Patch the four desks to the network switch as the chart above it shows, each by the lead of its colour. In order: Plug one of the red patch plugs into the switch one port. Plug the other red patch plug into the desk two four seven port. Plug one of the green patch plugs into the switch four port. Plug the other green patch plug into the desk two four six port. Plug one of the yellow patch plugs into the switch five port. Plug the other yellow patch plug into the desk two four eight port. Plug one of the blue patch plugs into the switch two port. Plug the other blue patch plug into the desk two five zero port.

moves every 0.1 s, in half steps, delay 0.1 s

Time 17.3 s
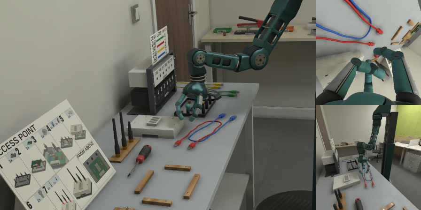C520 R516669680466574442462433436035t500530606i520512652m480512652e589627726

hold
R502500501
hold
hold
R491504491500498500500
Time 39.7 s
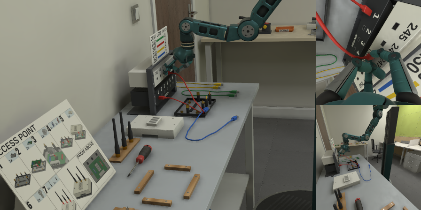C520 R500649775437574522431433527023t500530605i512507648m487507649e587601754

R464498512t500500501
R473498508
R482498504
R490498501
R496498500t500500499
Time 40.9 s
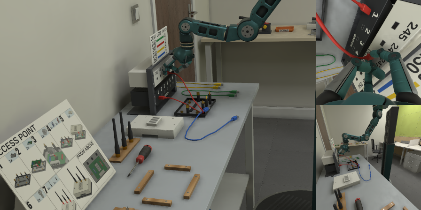C520 R499649776436574522431432527022t500529605i512507648m487508649e588602754

hold
Ri509505498m491505498
Rt500500499i507504502m494503502
Rt500499498i502501504m499500504
Ri497498503m503498503
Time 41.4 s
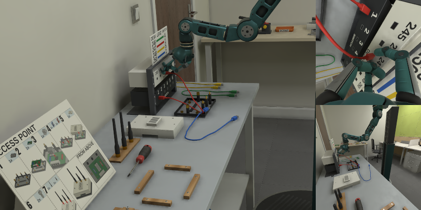C520 R498649776436574522431432526039t500530606i523513647m476514648e588601754

Ri496498503m503498503
Ri498499503
Rt500501501
Rt500501502
Ri500500501
R503500499
R514496496i500500501
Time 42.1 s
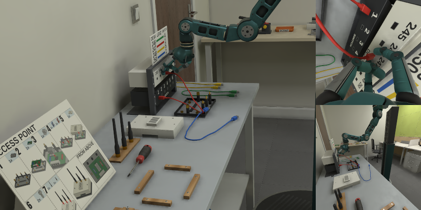C520 R499649776436574522431432526035t500530606i520512652m479512652e588602754

R527488492
R539462488499500502500
R546440487500504504500i500500499
R546442496501524510500
R541460505499544513500
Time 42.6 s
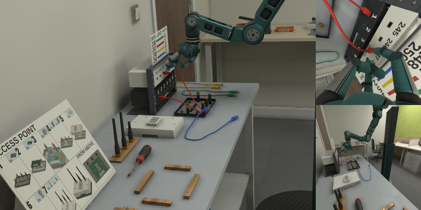C520 R506641773435573522433431527035t500530606i520512653m479512652e594606753

R538486510498558508500
R539508513497566501500
R541518514495568497500
R542520515495568497500
R543518517496570495500
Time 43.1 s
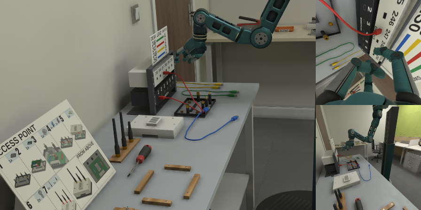C520 R518638777452570552460429558035t500530606i521512652m479512652e600609749

R540518518495570493500
R538520519496568491500
R538520522498568492500
R540520523500570496500
R540520523500570500500
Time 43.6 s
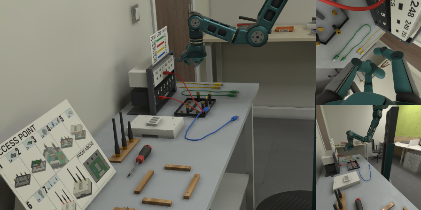C520 R531644782497574567500433574035t500530606i521512652m479512652e595607749

R540520523500568500500
R541522525498568499500
R540526527500568500500
R542530528499566502500
R542534528499566502500
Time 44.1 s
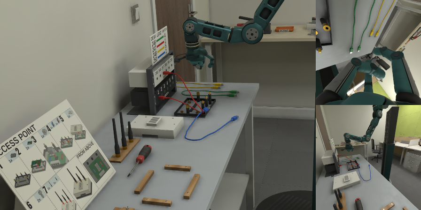C520 R543650788540574555544432559035t500530607i521512652m479512652e592604754

R542538528500566500500
R543540529500564500500
R543542529500564500500
R545542530499564502500
R545540530499564502500
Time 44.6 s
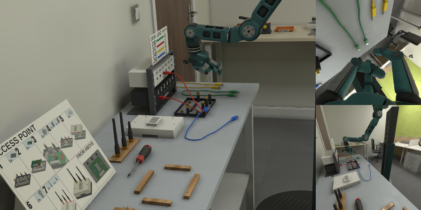C520 R555660795564574521570432522035t500530606i521512652m479512652e592603762

R542536528500558500500
R535530524502550501500
R530526519502540501500
R524520514500530500500
R517514510500522500500
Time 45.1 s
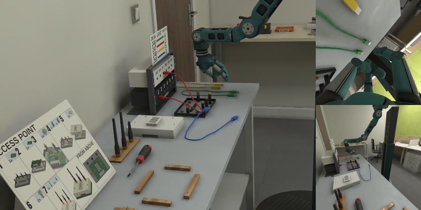C520 R566670801566574486572433484035t500530606i521512652m479512652e595602771

R512510507500514500500
R507506504500508500500
R503502502500504500500
hold
hold
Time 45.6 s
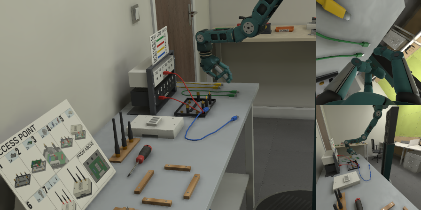C520 R569672802563574478570433475035t500530607i521512652m479512652e596602773

R505512498
R508524498
R514536496502502501500
R514542496
R512542495500502500500
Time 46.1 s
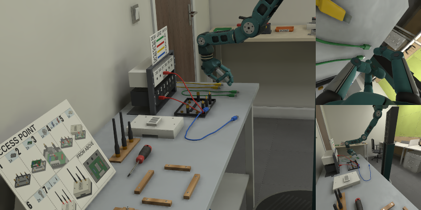C520 R571677802563574478570433475035t500530606i521512652m479512652e597602773

R508534498
R504524500
R503516499
R500510500
R500506500
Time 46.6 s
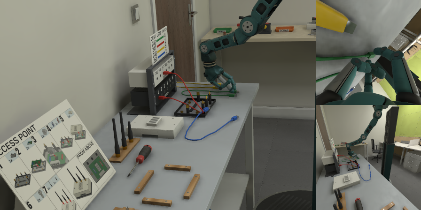C520 R573685801563574477569433474035t500530606i521512652m479512652e596601774

R500502500
hold
hold
hold
Ri489494499m511494499
Ri482489490m518489490
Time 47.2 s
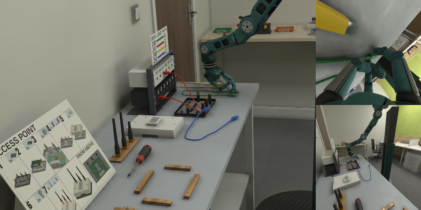C520 R573686801563574477569433474033t500530606i519511652m480511652e596601775

Ri482489490m518489490
Ri482490489m518490489
Ri483490488m517490488
hold
hold
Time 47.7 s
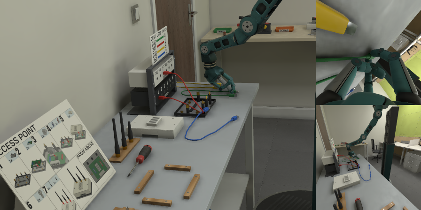C520 R573686801563574477569433474023t500530607i513508650m487507649e596601775

hold
Rt500500499
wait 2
R497486501
R492470502500498500500
R485456503500484500500
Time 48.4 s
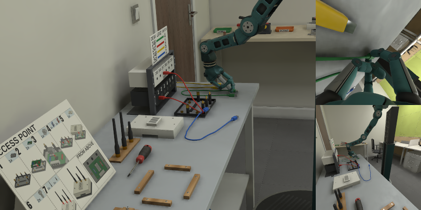C520 R573684801563574477570433474023t500530606i513508649m488507649e596601774

R478448502500466500500
R474460501501446498500
R474476501503432499500
R475486500503426499500
R478490499501426498500
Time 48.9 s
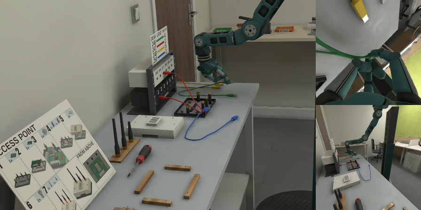C520 R566674803566574513574433511023t500530606i513508649m488507649e597605766

R479490500501426498500
R481492501502424501500
R483492502502424501500
R484490505502426501500
R485490506502426501500
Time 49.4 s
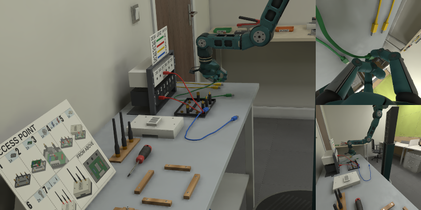C520 R560671804544574551553433552023t500530606i513508649m488507649e603609759

R487492507502424501500
R486492508502424501500
R485490510501426503500
R486490513499426502500
R486492513500424500500
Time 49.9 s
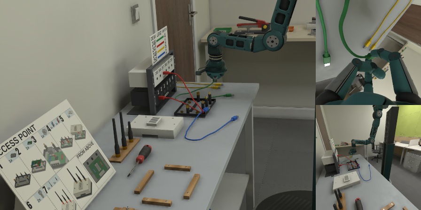C520 R555669807499574568508433574023t500530606i513508649m488507649e616614753

R485492514502424501500
R486492517501424503500
R485490519499424502500
R483490518499424502500
R480490519499424502500
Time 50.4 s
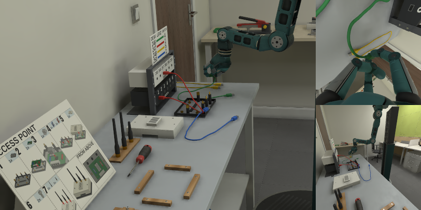C520 R550666811454573550458432561023t500530606i513508649m488507649e623616754

R480492519500426500500
R473492512500428500500
R462496495499432502500
R445502460499452502500
R431510427500474500500
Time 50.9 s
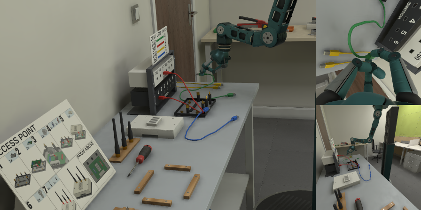C520 R541665812432573510431432524023t500530606i513508649m488507649e617613763

R427514406501494498500
R428516400500508500500
R433516412500512500500
R436516430500510500500
R442512456
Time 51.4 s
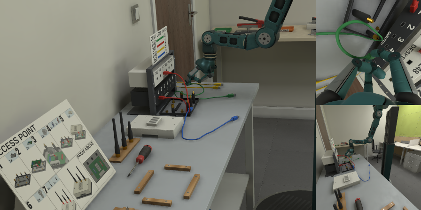C520 R522669788433573510430432523023t500530606i513508649m488507649e609612758

R449510481497502501500
R460508498
R472506505
R484504505
R494502503
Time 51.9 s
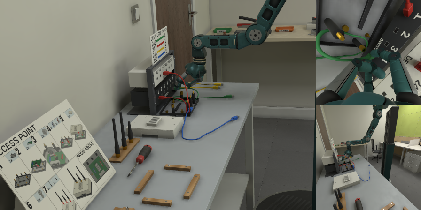C520 R510671784433573511431432525023t500530606i513508649m488507649e599607759

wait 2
R500500500
hold
R500500500502500501500
R497500501505498503500
R497500501508496502500
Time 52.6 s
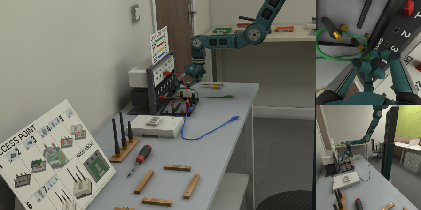C520 R510672784432573511431432525023t500530606i513508649m488507649e598607759

R495500502511494501500
R492500502512494502500
R491502504
R488502505
R485498506
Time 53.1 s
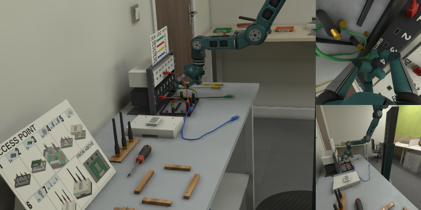C520 R508672785431571514431429516023t500530606i513508649m488507649e597607758

R488500505
R493500505
R496500507
R499500506
R499500506
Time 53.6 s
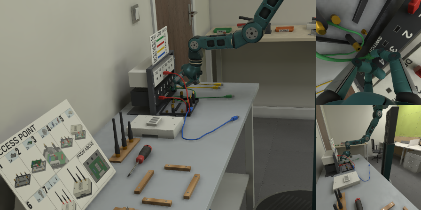C520 R506672787430571514431429516023t500530606i513507649m488507649e594605759

R495500504502504501500
R491500500502508501500
R488500498500512500500
R486500497500514500500
hold
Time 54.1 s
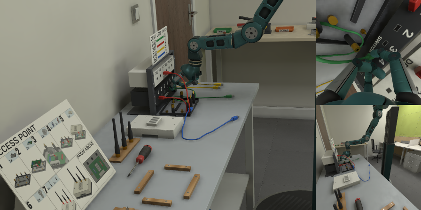C520 R505672786431570517432429519023t500530606i513507649m487507649e593604759

R494500499
hold
hold
R486498504499504497500
R478498506498506495500
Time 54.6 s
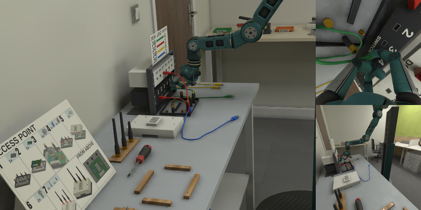C520 R504672786432570520433429521023t500530605i513507649m487507648e593604758

R470498508499504497500
R465498510
R470500508
R473498508t500499499
R481498505
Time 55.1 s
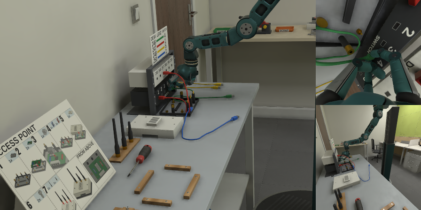C520 R502672786435573521431432524023t500530606i513507648m487507647e587600760

R492498502
R497498501
R500498500t500501501
R500498500
hold
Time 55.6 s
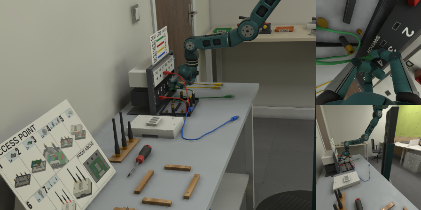C520 R503672786434572521432431524022t500529605i513507648m487507648e590602759

hold
Rt500500501i508505498m492505498
Rt500500499
Rt500499499i509505498m491505498
Ri511506500m489506500
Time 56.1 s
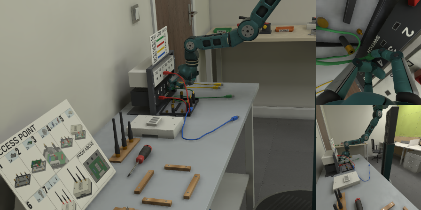C520 R502672786434572522432431524028t500530606i516510646m484509646e590602759

Ri504502504m496502504
Ri498499504m502499504
Rt500500501i494497503m506497503
Ri496498503m503498503
Rt500501502
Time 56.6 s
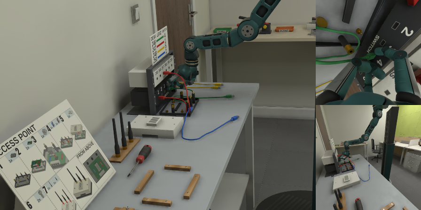C520 R502671786434572522432431524036t500529605i522513650m478512650e590602759

Rm500500502
Ri500500501
hold
R503500499
R515496494
R531486490
R554466482
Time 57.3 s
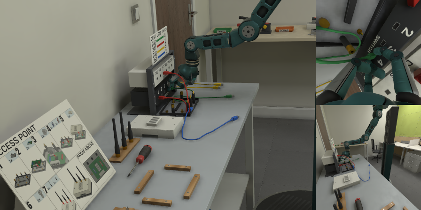C520 R504671786434572521432431524035t500530607i521512653m480512652e591603758

R575444478
R584422474
R586408473501502503500
R584410474502510505500
R581420474503520511500
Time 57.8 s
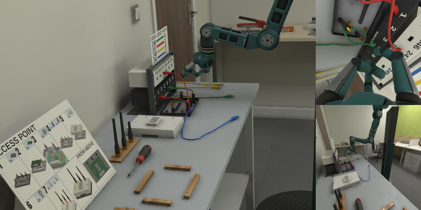C520 R523654780434572522433430524035t500530607i520512653m480512652e611613752

R575440478501538514500
R565464482498554515500
R551484487494564510500
R542496491490570506500
R538502494488574505500
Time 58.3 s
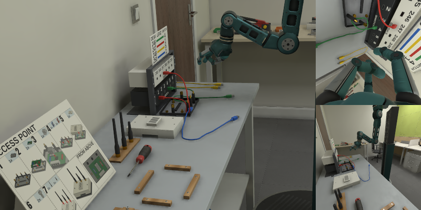C520 R542640775440565547455424547035t500530607i520512653m480512652e628617746

R537504496488574505500
R536504497488574505500
R536502497487574507500
R537502500486574508500
R536502502485574506500
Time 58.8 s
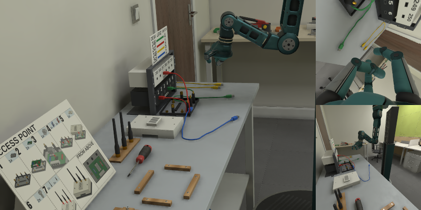C520 R555641774483570569507431572035t500530607i520512653m480512652e625616745

R531508506486574504500
R525518509488574498500
R515528513488574489500
R506538515488570480500
R496550519491568479500
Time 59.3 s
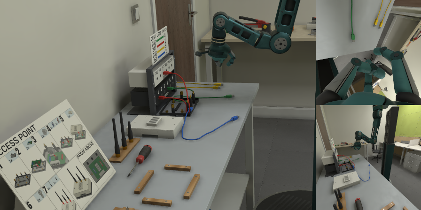C520 R562645776526577558550438560035t500530607i520512653m480512652e617615746

R490556522493566480500
R491560525495568488500
R492562526498568499500
R493558524499562502500
R494550522499556502500
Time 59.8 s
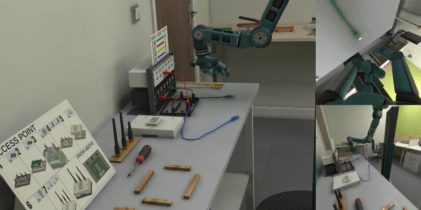C520 R562660781564573523569432525035t500530607i520512653m480512652e601609754

R496542519501546503500
R499534513501536503500
R500524509501524503500
R499514506501516503500
R500508504500510500500
